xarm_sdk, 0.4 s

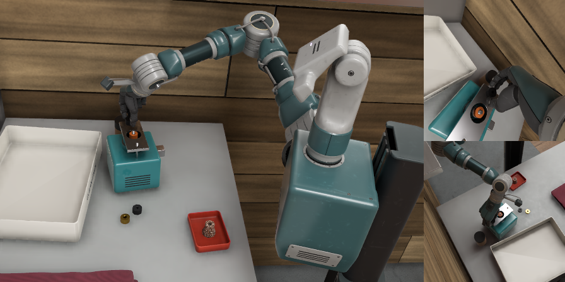R 545 -305 170, -2 2 -100, 60 -80 -3, 27, tips 15 25 124, 24 68 126, 6 68 125, -10 41 66, -22 39 60. Base. Camera 183 781 953, 9 -80 -59, -98 -19 11
arm.set_servo_cartesian([545.0, -304.9, 170.2, -178.4, 0.0, 36.9])
arm.set_gripper_position(243)
arm.move_thumb(14.8, 25.4, 124.1)
arm.move_index(23.6, 67.7, 125.5)
arm.move_middle(6.1, 68.0, 125.1)
arm.move_ring(-9.8, 40.5, 65.9)
arm.move_little(-21.7, 38.7, 59.5)
base.move(0.0, 0.0, 0.0)

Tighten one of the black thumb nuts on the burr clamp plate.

arm.set_servo_cartesian([547.8, -306.0, 170.7, -179.4, -1.1, 80.6])
arm.set_gripper_position(167)
arm.move_thumb(14.9, 25.6, 124.3)
arm.move_index(23.6, 58.4, 125.5)
arm.move_middle(6.1, 59.6, 125.1)
arm.move_ring(-9.9, 40.6, 66.0)
arm.move_little(-21.5, 38.7, 59.5)
